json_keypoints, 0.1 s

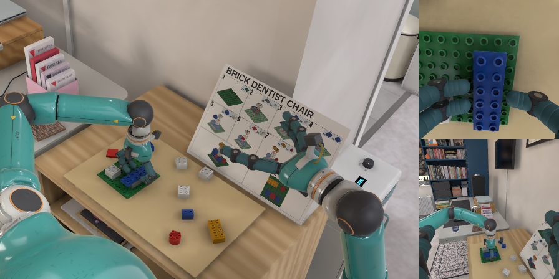R 389 -118 502, 31 95 -7, 95 -31 3, 126, tips 0 -75 146, 12 74 147, -12 74 147. L 518 276 35, 0 3 -100, -14 -99 -3, 37, tips 0 27 129, 12 -27 130, -12 -27 130. Base. Camera -302 -397 1140, 65 36 -67, 55 -83 9
{"right": {"points": [351.4, -231.9, 510.3, 319.6, -95.4, 500.1, 458.4, -141.1, 503.8], "thumb": [0.0, -74.9, 145.6], "index": [11.5, 73.7, 146.7], "middle": [-11.5, 73.6, 146.7]}, "left": {"points": [518.0, 272.4, 154.5, 514.2, 248.2, 33.7, 522.0, 304.6, 35.6], "thumb": [0.0, 26.9, 129.4], "index": [11.5, -27.5, 129.8], "middle": [-11.5, -27.0, 129.6]}, "base": [0.0, 0.0, 0.000]}

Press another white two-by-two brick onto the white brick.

{"right": {"points": [351.3, -232.1, 510.4, 319.5, -95.6, 500.2, 458.3, -141.3, 503.9]}, "left": {"points": [518.0, 272.4, 155.1, 514.0, 247.0, 34.1, 522.1, 305.8, 36.1], "thumb": [0.0, 28.6, 129.6], "index": [11.5, -28.2, 129.8], "middle": [-11.5, -27.8, 130.2]}, "base": [0.1, 0.0, 0.000]}
